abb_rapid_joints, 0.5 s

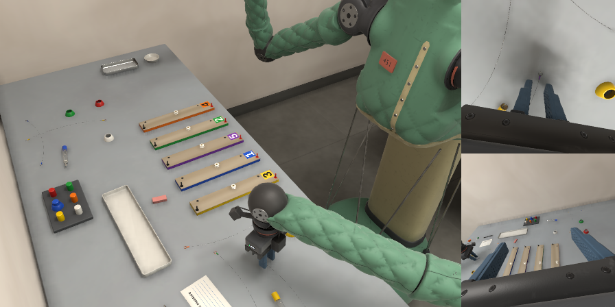R joints 5 51 52 140 -103 88 18, 494 -539 1250, 92 18 -35, 16 -98 -10, 110. L joints 60 42 -65 106 -111 103 -16, 744 186 846, -2 5 -100, -96 -29 0, 22. Torso joints 629. Base. Camera 1143 674 1765, -39 -64 -67, -85 52 -1
T_ROB_R: MoveAbsJ [5.4,51.4,52.1,140.1,-103.1,88.5,18.4], vmax, fine, tool0;
T_ROB_R: g_MoveTo 110.0;
T_ROB_L: MoveAbsJ [60.5,41.8,-64.7,106.3,-110.6,102.7,-15.6], vmax, fine, tool0;
T_ROB_L: g_MoveTo 22.0;
Set_torso [629.5];
Set_base [0.0,0.0,0.0];

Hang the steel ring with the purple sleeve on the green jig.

T_ROB_L: MoveAbsJ [60.0,41.2,-65.0,105.7,-111.3,102.3,-14.5], vmax, fine, tool0;
Set_base [0.0,-0.1,0.0];
